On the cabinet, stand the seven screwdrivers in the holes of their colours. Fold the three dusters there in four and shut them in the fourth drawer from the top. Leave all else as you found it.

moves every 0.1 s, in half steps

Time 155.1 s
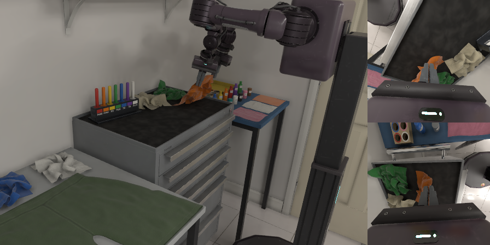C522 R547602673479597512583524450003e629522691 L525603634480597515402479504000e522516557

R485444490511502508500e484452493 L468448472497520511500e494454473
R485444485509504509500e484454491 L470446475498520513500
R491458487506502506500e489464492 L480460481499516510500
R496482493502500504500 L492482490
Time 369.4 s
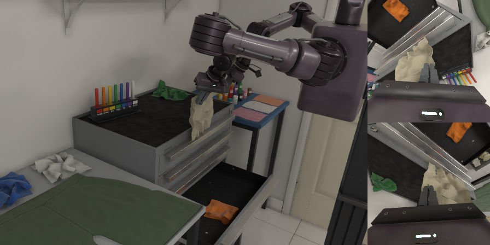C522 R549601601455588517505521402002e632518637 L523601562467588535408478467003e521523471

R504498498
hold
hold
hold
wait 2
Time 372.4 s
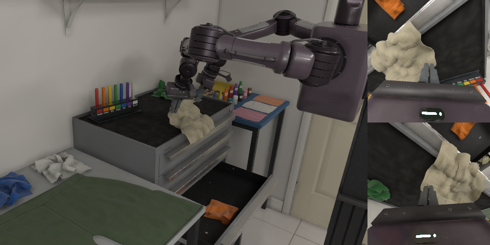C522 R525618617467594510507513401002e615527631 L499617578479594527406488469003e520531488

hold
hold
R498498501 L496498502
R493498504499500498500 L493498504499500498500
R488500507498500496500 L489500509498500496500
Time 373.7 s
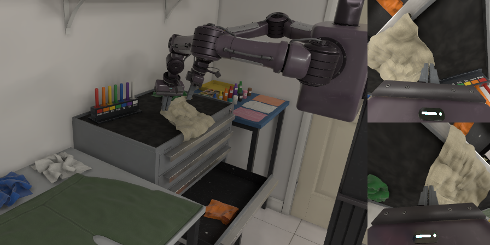C522 R515618623473596505508507401002e606529624 L489618584485596523405493469003e523532500

R495498503499500498500 L495498503
R499498503 L498498501
hold
L504498498499500498500
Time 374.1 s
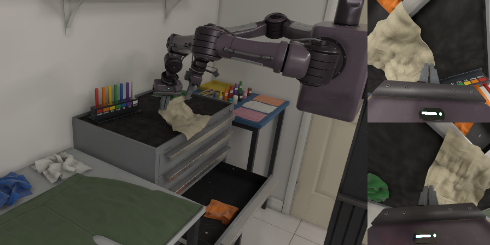C522 R514618624474596505508507401002e605530623 L488618585485596523405493469003e524533501

hold
hold
hold
hold
R507500496 L506502494
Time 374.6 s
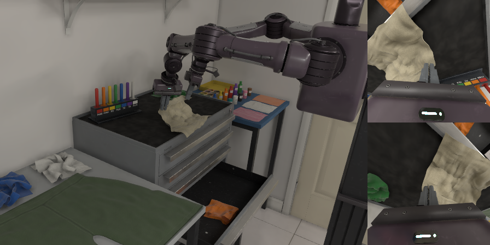C522 R514618624474596505508507401002e605530623 L488618585486597522405493469003e524533502

R512504493499500498500 L511504491
R517506489 L515506490
R520508487497500499500 L517508486497500499500
R524510485496500497500 L523510483496500497500e500500500
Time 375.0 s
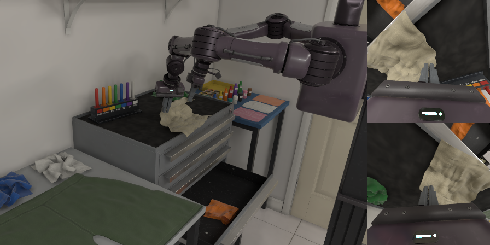C522 R517620622475597503508506400002e606530624 L491620583487597521405494469003e523533500

R525510484498500496500 L525510484498498496500e500500500
R525510484 L525510484
R525510484499502498500e504498503 L524510482499500498500
R525508484498500496500e504498503 L525508484498500496500
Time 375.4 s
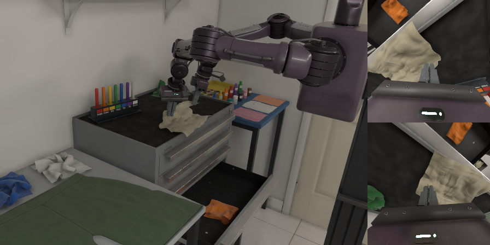C522 R522623619477597503508505400002e609530626 L496623580488597520405495469003e522533496

R525504484498500496500 L527506483498500496500
R527504483496500497500 L526506481
R527506483 L526506481499500498500
R524504485499500498500 L522504486498500496500
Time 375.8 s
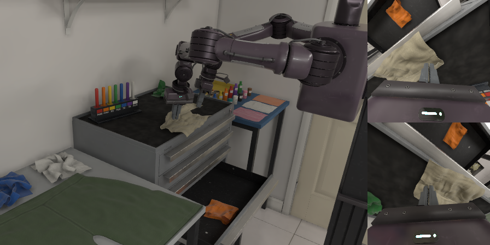C522 R528624615479598501508503400002e611530628 L501624576490598519405496468003e521534493

R519504489 L518502488
R514502492499500498500 L515502490
R511502491 L511502491
hold
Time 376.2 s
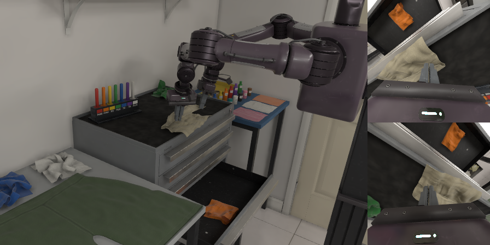C522 R530625613480598501508502400002e613531629 L504625574491598518405497469003e521534491

hold
hold
R504500500 L508500498499500498500
R508502498499498498500 L511502496499498498500
R510504497499496498500 L514504492499496498500
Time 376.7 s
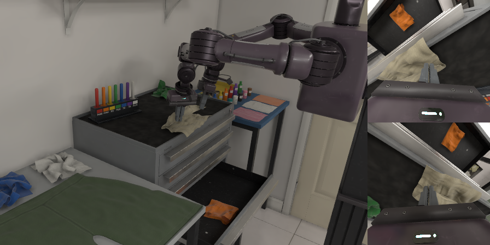C522 R530625613480598500508502400002e613531630 L505625574492598518405498468003e521535491

R511506496501494497500 L518506490499496498500
R513508495501494497500 L519506489498496496500
R513508495499494498500 L521508488498496496500
R514508497499494498500 L521508488498496496500
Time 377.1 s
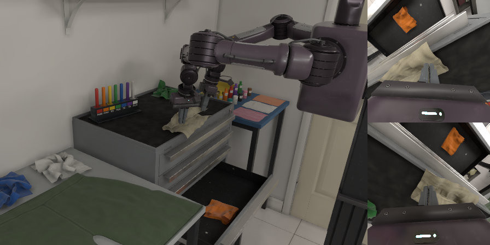C522 R533627613482598499513502401002e613532630 L509627572493598517406499465003e520536490

R514510497 L521510488498496496500
R513514495502498499500 L519512489
R511514496 L518516490500498500500
R510512497 L513514491
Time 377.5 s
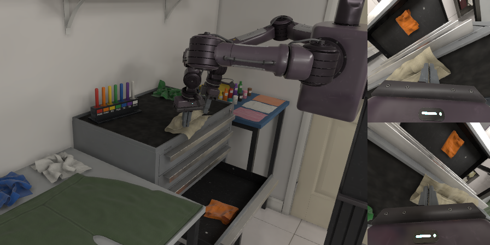C522 R535630612483599499515502401002e614533631 L512630571494599516407501463003e520538489

R510510497 L511510491
R508508498 L509508495
R506506499 L507506496
L505502497
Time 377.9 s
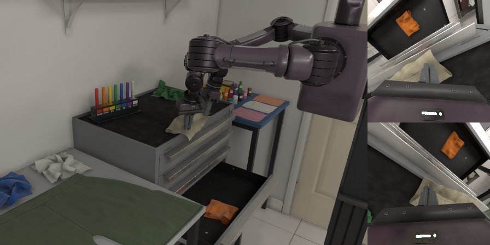C522 R536632612483599499515502401002e614534631 L514632569494599516407501463003e520539488

hold
hold
hold
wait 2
R504498498 L504498498
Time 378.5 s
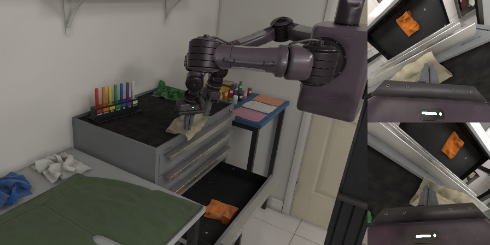C522 R536632612483599499515502401002e614534631 L514632569494599516407501463003e520539488

R505498497 L506498494e500494504
R507498496e496498497 L510498492
R509496495e496496497 L511496491
R510496492e500496500 L513496491
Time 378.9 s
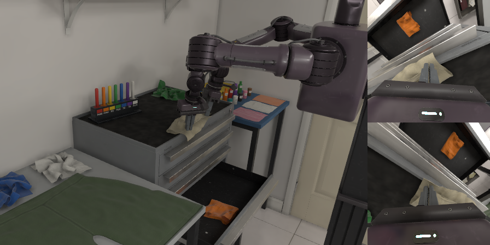C522 R537632611483598499515502401002e615533631 L516632568494599516407501463003e520538488

R510498492 L513498491
R509498495 L511498491
R509498495498500501500 L510496492
L508498493
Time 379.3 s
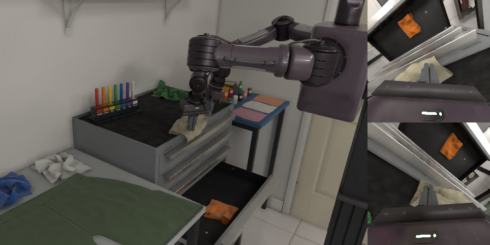C522 R539632610482598499515502401002e616533632 L518632567494599516407501463003e520538486

R505498497 L507498496
hold
hold
hold
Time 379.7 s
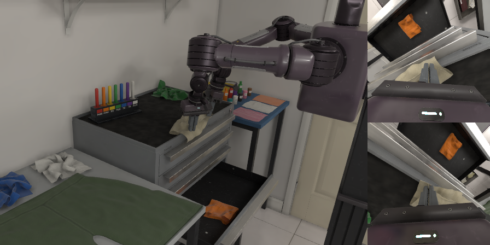C522 R539632610482598499515501401002e616533632 L519632567494599516407501463003e520538486

R502500499500500500522 L501498497502500499523
hold
R504498498
hold
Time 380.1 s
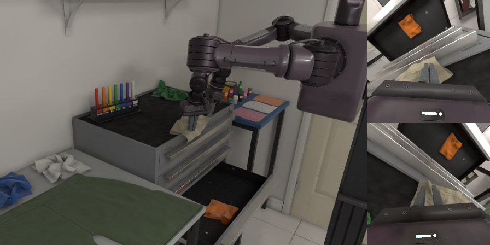C522 R539632610482598498515501401024e616533632 L518632566495598517407501463004e520538485

hold
hold
hold
hold
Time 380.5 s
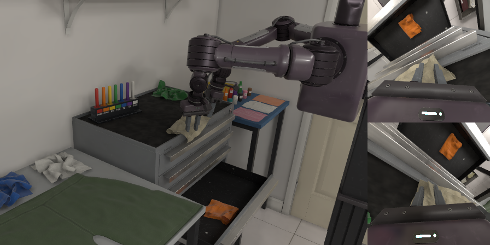C522 R539632610482598498515501401024e616533632 L518632566495598517407501463026e520538485

hold
hold
R502486499 L506488499498500501503
R502474499500500500497 L510478497499500503506
R499470498500498500497 L511472494500504504500
